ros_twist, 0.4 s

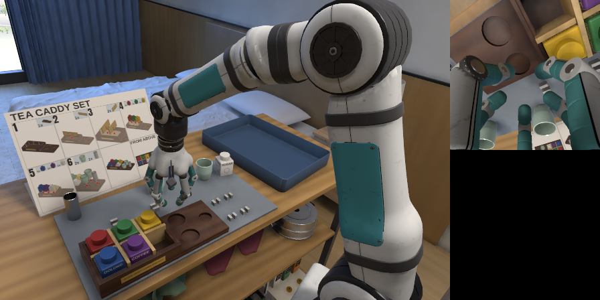R 545 -71 134, 4 -3 -100, 99 -15 4, 49, tips 0 -33 147, 31 -10 147, 19 26 146, -19 26 146, -31 -10 146. Camera 89 378 651, 48 -72 -51, -80 -59 8

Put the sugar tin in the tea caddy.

twist: {linear: {x: 0.041, y: -0.221, z: 0.001}, angular: {x: 0.01, y: -0.02, z: -0.11}}
gripper: {position: 0.049}
thumb: {thumb_x: 0.000, thumb_y: 0.000, thumb_z: 0.000}
index: {index_x: 0.000, index_y: 0.000, index_z: 0.000}
middle: {middle_x: 0.000, middle_y: 0.000, middle_z: 0.000}
ring: {ring_x: 0.000, ring_y: 0.000, ring_z: 0.000}
little: {little_x: 0.000, little_y: 0.000, little_z: 0.000}
